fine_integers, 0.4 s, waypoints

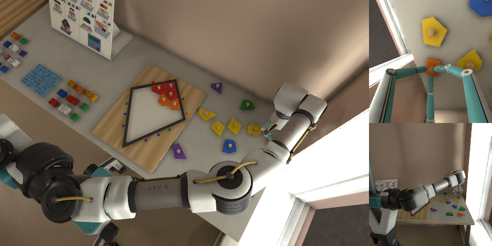R 679 -573 42, 0 -22 -97, 69 71 -16, 22, tips 0 -17 199, 15 9 199, -15 8 200. Base. Camera 207 -473 941, 31 25 -92, 60 -80 -1
67945,-57254,4170,11261,28225,-3157,2153,0,-1745,19946,1461,885,19922,-1478,831,19960,0,0,0

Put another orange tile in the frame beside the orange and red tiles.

68061,-57218,2404,11260,28231,-3157,1138,0,-1245,19947,1061,685,19922,-978,631,19960,-2,-3,0
